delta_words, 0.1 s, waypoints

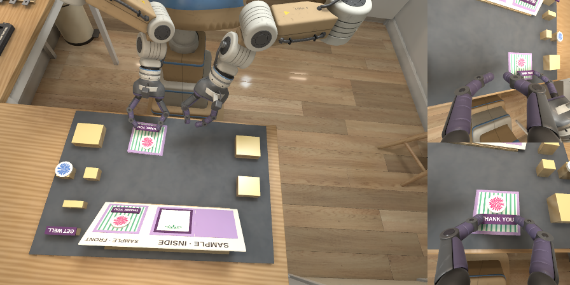R -149 666 345, -10 76 -64, -100 -8 6, 55, tips 0 -36 146, 0 36 147. L -2 593 325, -40 84 -35, -91 -41 6, 16, tips 0 16 146, 0 -16 146. Base. Camera 718, 9 91 40, 100 -10 0

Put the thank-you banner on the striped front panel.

R right 4 down 9 away 4 tipaway 1 close 15t500508498i500486497 L right 0 tipaway 0 close 1t500499500i500500500 B500501500
